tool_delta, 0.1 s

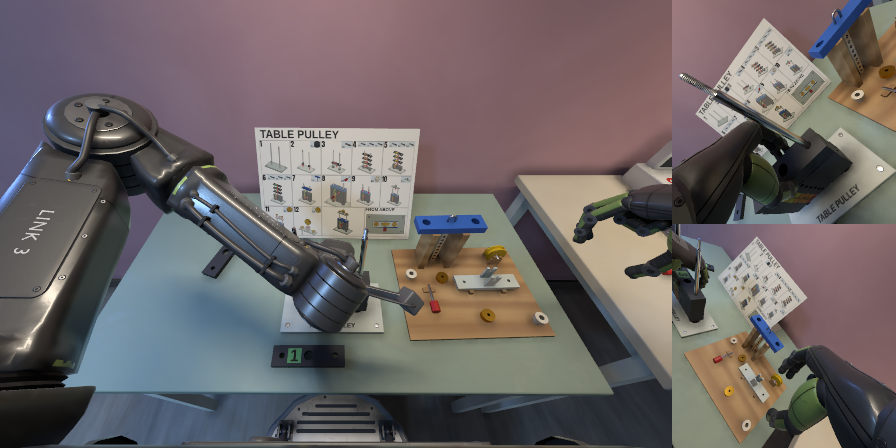R 396 300 210, -1 100 0, -41 -1 91, 52, tips 15 13 124, 24 80 125, 7 81 125, -10 40 66, -21 39 60. L -2 445 246, -13 99 10, -14 8 -99, 34, tips 13 -21 124, 24 -71 126, 6 -68 126, -10 -43 56, -22 -42 51. Base. Head 0 49. Camera 582, 0 75 66, 100 0 0

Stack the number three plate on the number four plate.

R500500500500500500499t500499500i500500500m500501500r500500499l500500500 L500500500500500500486t502492498i500505499m501504499r500500500l500500500 B500500500
